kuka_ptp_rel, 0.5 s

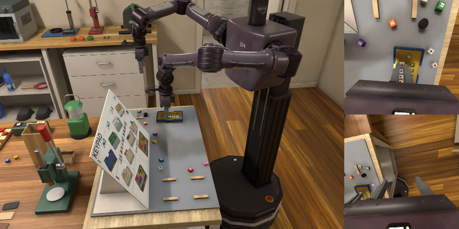R joints 135 60 -135 93 -84 20 -41, 480 -409 188, 0 0 -100, -40 -92 0, 77. L joints 100 -10 -113 74 -68 15 -28, 453 -109 49, 0 0 -100, -40 -92 0, 10. Torso joints 685. Base. Camera 827 955 800, -30 -78 -56, -93 37 -3

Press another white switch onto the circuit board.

R: PTP_REL {A1 -0.02, A2 -0.07, A3 0.02, A4 -0.02, A5 0.00, A6 0.03, A7 0.04}
L: PTP_REL {A1 3.31, A2 12.88, A3 1.07, A4 6.74, A5 -2.51, A6 0.34, A7 0.40}
L: GRIP(12.6)
